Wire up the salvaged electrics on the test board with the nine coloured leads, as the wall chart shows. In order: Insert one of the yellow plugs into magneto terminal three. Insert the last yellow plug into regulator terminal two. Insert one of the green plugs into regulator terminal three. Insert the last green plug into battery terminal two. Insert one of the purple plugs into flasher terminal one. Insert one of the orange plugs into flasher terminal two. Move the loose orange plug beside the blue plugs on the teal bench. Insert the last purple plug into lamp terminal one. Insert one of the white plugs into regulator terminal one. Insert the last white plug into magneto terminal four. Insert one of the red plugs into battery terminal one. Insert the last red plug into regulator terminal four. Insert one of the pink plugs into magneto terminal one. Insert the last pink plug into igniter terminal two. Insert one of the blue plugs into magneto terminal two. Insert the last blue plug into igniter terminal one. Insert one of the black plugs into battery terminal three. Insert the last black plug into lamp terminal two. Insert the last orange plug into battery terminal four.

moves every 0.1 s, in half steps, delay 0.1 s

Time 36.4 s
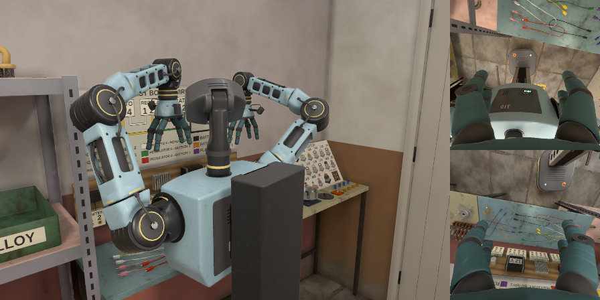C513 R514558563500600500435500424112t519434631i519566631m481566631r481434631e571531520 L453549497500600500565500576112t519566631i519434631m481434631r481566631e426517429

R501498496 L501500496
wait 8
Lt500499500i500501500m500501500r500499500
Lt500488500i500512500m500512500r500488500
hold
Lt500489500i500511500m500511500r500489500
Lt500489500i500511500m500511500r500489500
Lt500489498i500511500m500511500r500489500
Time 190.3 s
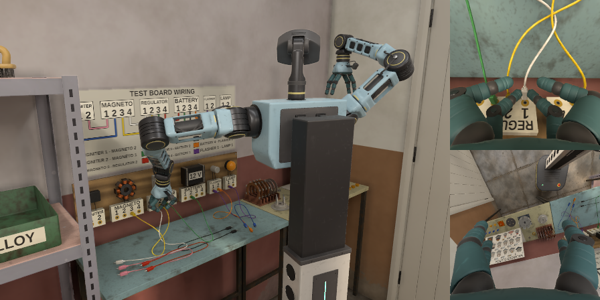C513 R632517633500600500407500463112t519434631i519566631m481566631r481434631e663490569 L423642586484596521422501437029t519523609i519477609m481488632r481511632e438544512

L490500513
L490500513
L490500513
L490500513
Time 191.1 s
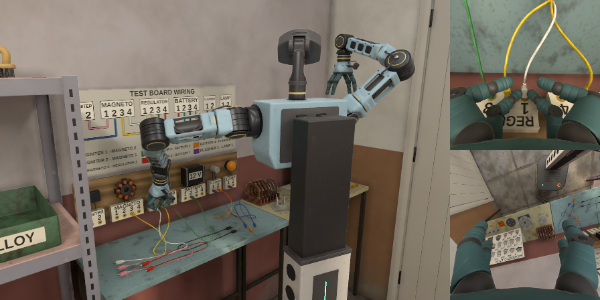C513 R632517633500600500407500463112t519434631i519566631m481566631r481434631e663490569 L420642590484596521423501436029t519523609i519477609m481488632r481511632e437546516

hold
L493500509
hold
L495502505
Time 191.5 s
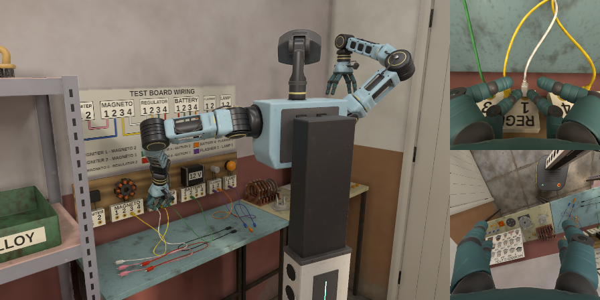C513 R632517632500600500407500463112t519434631i519566631m481566631r481434631e663490569 L419642591484596521423500436029t519523609i519477609m481488632r481511632e437546518

L498502504
L500502502
hold
hold
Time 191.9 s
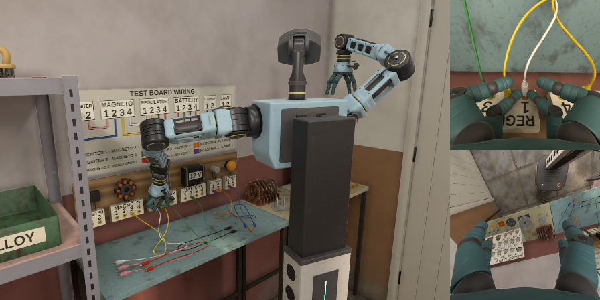C513 R632517633500600500407500463112t519434631i519566631m481566631r481434631e663490569 L419642591483596521423500437029t519523609i519477609m481488632r481511632e437546517

L498500502
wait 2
Lm500493500r500507500
Lm500490500r500510500
Lm500491499r500509499
Lm500492499r500508499
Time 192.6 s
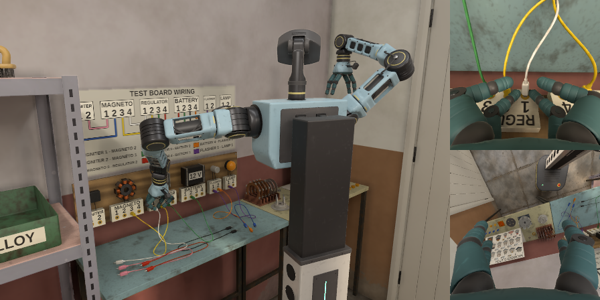C513 R632517633500600500407500463112t519434631i519566631m481566631r481434631e663490569 L419642592484596521423501437029t519523609i519477609m481483632r481518632e437546518

Lm500494500r500501500
Lm500494501r500498500
Lm500496503
L504500499m500499503
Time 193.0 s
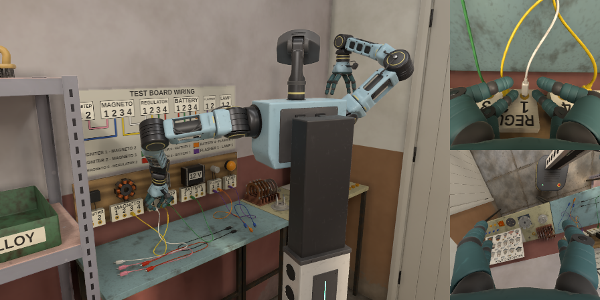C513 R632517633500600500407500463112t519434631i519566631m481566631r481434631e663490569 L419642591484596521423501436029t519523609i519477609m481481631r481519632e437546517

Lm500503502
Lm500502502
Lm500502501
Lm500500501r500499501
Lm500498499
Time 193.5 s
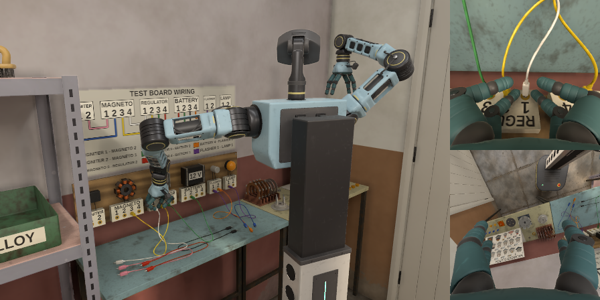C513 R632517633500600500407500463112t519434631i519566631m481566631r481434631e663490569 L419643591484596521423501437029t519523609i519477609m481484634r481518632e437546517

hold
Lm500496498
Lm500495498
L505500495m500494498
L507502491502500502500
